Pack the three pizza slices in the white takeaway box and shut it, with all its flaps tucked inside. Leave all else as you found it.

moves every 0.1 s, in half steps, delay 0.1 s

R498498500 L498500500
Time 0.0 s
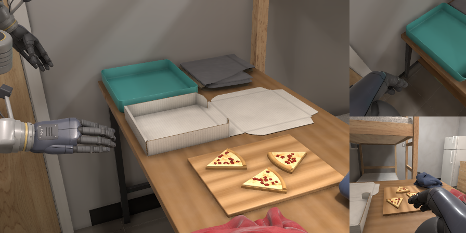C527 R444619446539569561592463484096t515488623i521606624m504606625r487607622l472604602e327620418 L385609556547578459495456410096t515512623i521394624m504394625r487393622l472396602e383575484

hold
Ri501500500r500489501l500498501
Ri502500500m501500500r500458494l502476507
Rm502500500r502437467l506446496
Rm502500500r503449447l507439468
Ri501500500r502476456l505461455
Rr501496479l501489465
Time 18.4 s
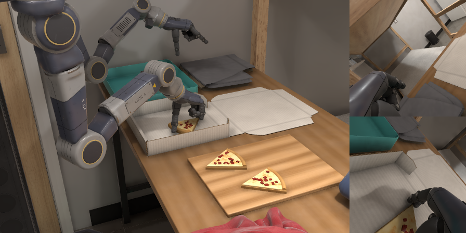C527 R501654531501600500570499572096t515487623i523606624m506606625r491540566l479539560e436627453 L508619616538592506408538506072t515512623i516394624m506456575r490460566l479461559e420620569

R503446493500518500500
R507428486502528500500
R511426477500534500500
R517438465500536502500
R524456453500536502500
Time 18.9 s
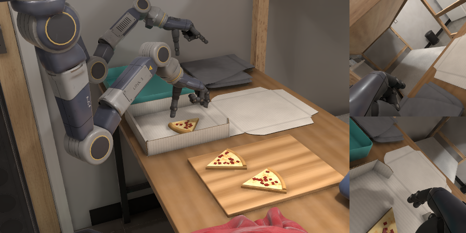C527 R503639527501600501584499554096t515487623i523606624m506606625r491540566l479539560e440627457 L508619616538592506408538506072t515512623i516394624m506456575r490460566l479461559e420620569

R532476441500536500500
R536490434500534500500
R539498429498534500500
R541502427498536500500
R540504425500536500500
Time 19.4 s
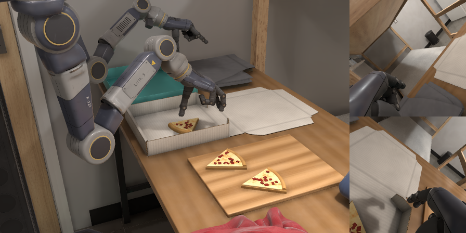C527 R513634510501600500597499523096t515487623i523606624m506606625r491540566l479539560e441627457 L508619616538592506408538506072t515512623i516394624m506456575r490460566l479461559e420620569

R540504425500536500500
R540502425500536500500
R541502427500536500500
R541504427500536500500
R541504427498536500500
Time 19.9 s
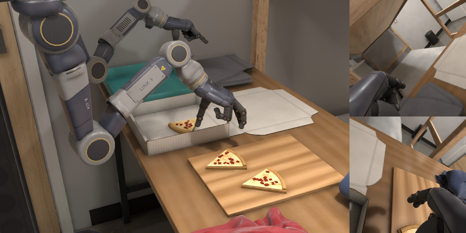C527 R524636490500600501599500489096t515487623i523606624m506606625r491540566l479539560e442627457 L508619616538592506408538506072t515512623i516394624m506456575r490460566l479461559e420620569

R541502427498536500500
R540502425500536498500
R540502425500536498500
R541502427500536500500
R541502427500536500500
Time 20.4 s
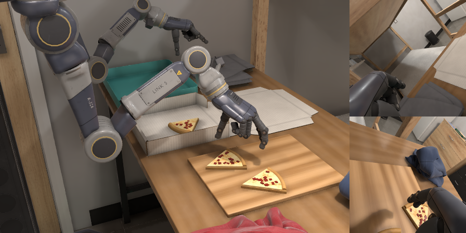C527 R535637472500600500591500459096t515487623i523606624m506606625r491540566l479539560e447625459 L508619616538592506408538506072t515512623i516394624m506456575r490460566l479461559e420620569

R541504427500536500500
R539504429500536500500
R538502432498534498500
R530502442498528498500
R521500458500520500500
